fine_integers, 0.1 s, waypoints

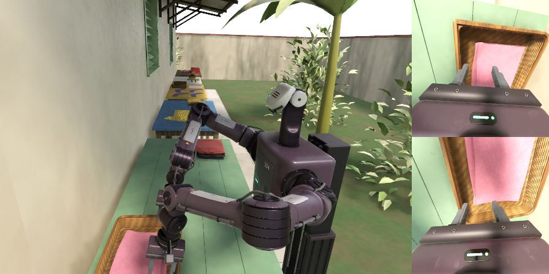R 496 -86 933, 19 -2 -98, 98 -10 19, 55. L 521 173 933, 20 -2 -98, 98 -10 20, 54. Base. Camera 501 799 1625, -16 -92 -35, -99 16 3
49579,-8595,93340,22195,20112,1943,5493,52123,17285,93337,22176,20031,2009,5438,0,0,0

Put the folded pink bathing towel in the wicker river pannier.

48046,-8383,97446,22104,20033,1968,8210,50558,17490,97353,22156,20020,2032,8276,-11,39,0
